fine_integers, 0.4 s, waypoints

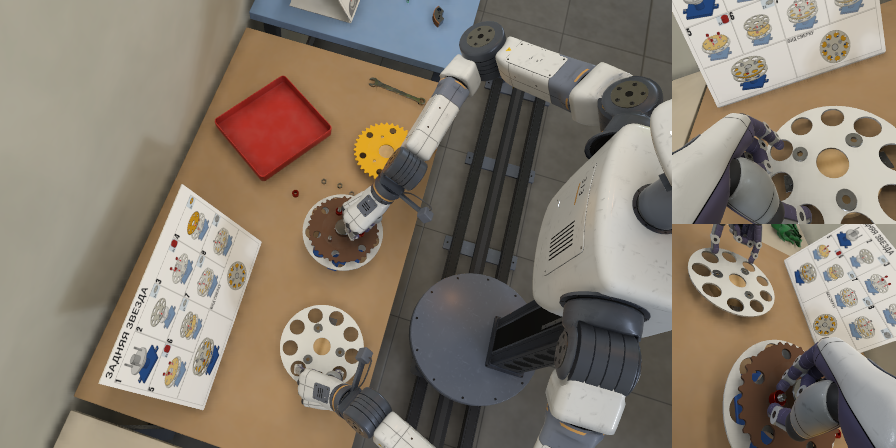R 472 -2 112, 1 0 -100, 61 79 0, 5, tips 15 32 124, 16 61 125, 7 43 68, -9 40 61, -21 39 55. L 472 325 55, 5 -33 -94, -99 -16 0, 48, tips 15 -3 125, 15 -90 126, 6 -43 74, -10 -40 66, -22 -39 60. Base. Camera 446 436 1321, 7 -34 -94, -95 -30 4
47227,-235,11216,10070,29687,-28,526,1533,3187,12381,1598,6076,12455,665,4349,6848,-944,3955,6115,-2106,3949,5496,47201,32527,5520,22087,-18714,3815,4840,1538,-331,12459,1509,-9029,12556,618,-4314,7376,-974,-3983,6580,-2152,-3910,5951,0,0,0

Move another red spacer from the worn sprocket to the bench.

47247,-247,13750,10075,29686,-35,0,1596,3541,12283,1624,5821,12341,665,4449,6648,-1039,4130,5928,-2077,4017,5430,47198,32541,5519,22088,-18715,3815,4842,1538,-342,12461,1505,-9009,12557,619,-4328,7329,-976,-3986,6595,-2115,-3911,5926,1,-13,-3
